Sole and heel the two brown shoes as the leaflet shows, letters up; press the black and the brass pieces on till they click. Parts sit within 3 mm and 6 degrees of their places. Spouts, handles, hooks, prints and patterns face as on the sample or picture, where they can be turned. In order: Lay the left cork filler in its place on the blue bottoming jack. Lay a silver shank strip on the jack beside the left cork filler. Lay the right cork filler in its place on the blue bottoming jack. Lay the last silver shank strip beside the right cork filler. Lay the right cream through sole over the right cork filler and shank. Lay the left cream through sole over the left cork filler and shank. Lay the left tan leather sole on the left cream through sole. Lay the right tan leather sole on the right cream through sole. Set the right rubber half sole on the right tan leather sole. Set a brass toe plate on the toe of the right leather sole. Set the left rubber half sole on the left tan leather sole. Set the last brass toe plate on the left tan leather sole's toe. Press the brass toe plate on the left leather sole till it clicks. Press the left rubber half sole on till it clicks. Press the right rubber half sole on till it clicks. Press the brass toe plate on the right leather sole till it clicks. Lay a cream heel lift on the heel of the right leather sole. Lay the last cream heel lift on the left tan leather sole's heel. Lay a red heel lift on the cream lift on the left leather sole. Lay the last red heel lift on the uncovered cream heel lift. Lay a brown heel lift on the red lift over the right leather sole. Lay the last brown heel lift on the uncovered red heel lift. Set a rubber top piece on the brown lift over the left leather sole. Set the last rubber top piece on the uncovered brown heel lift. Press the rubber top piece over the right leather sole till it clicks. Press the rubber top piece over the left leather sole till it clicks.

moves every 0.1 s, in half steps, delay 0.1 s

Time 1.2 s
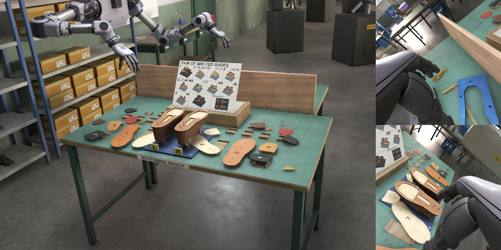C524 R411613712500600500589500454096t515488623i526605624m505606625r484606622l460602603e312551703 L542625862500600500411500546096t515512623i526395624m505394625r484394622l460398603e449606895

hold
R500500502502500500500
R504502510508504496500
R509504524518508493500
R516504543531514487500
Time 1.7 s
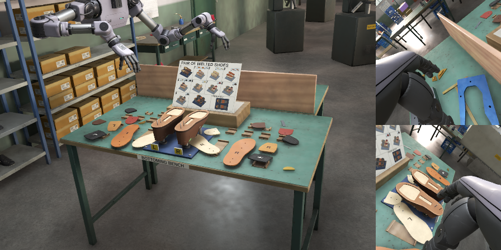C524 R412613714502600504588501453096t515488623i526605624m505606625r484606622l460602603e312551703 L542625862500600500411500546096t515512623i526395624m505394625r484394622l460398603e449606895

R522500557545520484500
R527494569559526481500
R533484578571532477500
R537474578583540478500
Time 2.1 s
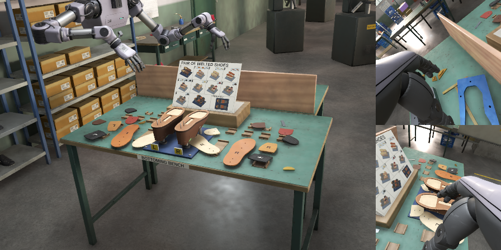C524 R419612731521587544578512439096t515488623i526605624m505606625r484606622l460602603e310561705 L542625862500600500411500546096t515512623i526395624m505394625r484394622l460398603e449606895

R541458574595546476500
R543444564607552477500
R544430546621556479500
R541422518631558484500
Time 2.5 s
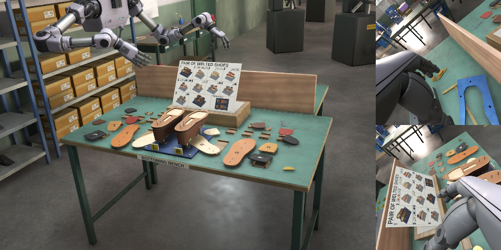C524 R428600745552539576560546435096t515488623i526605624m505606625r484606622l460602603e309569709 L542625862500600500411500546096t515512623i526395624m505394625r484394622l460398603e449606895

R537416488643562484500
R528420455657564483500
R513438425663562483500
R496468402659558483500
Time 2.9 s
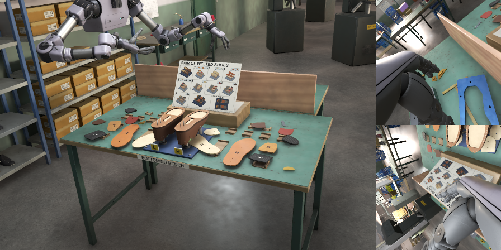C524 R436578735583451527550586501096t515488623i526605624m505606625r484606622l460602603e305589723 L542625863500600500411500546096t515512623i526395624m505394625r484394622l460398603e449606895

R481504389655556483500
R465542388655556485500
R452580400653556485500
R441612423649556486500
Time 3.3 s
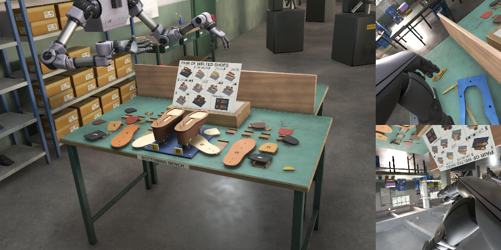C524 R429586708569466436572541556096t515488623i526605624m505606625r484606622l460602603e301601741 L542625862500600500411500546096t515512623i526395624m505394625r484394622l460398603e449606895

R434634457643554490500
R427646487638554492500
R429644521626550496500
R436636549616546499500
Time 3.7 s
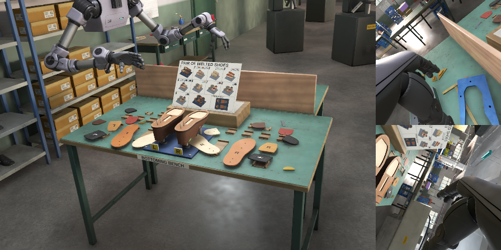C524 R415615702542535416591488540096t515488623i526605624m505606625r484606622l460602603e298607755 L542625862500600500411500546096t515512623i526395624m505394625r484394622l460398603e449606895

R443624570608542501500
R450604580596536502500
R458584582582530504500
R469562579568524505500
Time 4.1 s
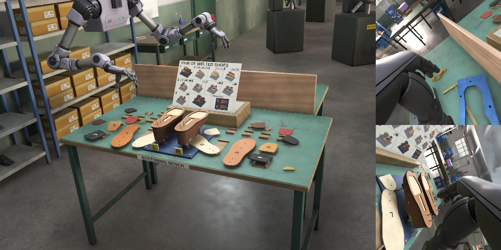C524 R403642719521587456597474495096t515488623i526605624m505606625r484606622l460602603e296609771 L542625862500600500411500546096t515512623i526395624m505394625r484394622l460398603e449606895

R477546569556520504500
R484530553542514504500
R488518536526508503500
R495508518514504503500
